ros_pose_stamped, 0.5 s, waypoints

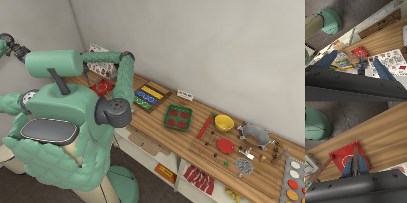R 714 356 170, 0 0 -100, 61 79 0, 17. L 520 640 423, 12 -41 -90, 96 29 0, 110. Base. Camera -454 -516 1098, 70 13 -70, 17 -99 -1
right_pose: {position: {x: 0.7141, y: 0.3562, z: 0.1699}, orientation: {x: -0.325, y: -0.946, z: 0.001, w: 0.001}}
right_gripper: {position: 0.0172}
left_pose: {position: {x: 0.5196, y: 0.6402, z: 0.4234}, orientation: {x: 0.583, y: 0.783, z: -0.131, w: 0.174}}
left_gripper: {position: 0.1100}
base: {forward: 0.0000, left: 0.0000, turn_left: 0.000}

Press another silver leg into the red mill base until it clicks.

right_pose: {position: {x: 0.7155, y: 0.3565, z: 0.1496}, orientation: {x: -0.325, y: -0.946, z: -0.002, w: 0.003}}
right_gripper: {position: 0.0002}
left_pose: {position: {x: 0.5196, y: 0.6401, z: 0.4234}, orientation: {x: 0.583, y: 0.783, z: -0.131, w: 0.174}}
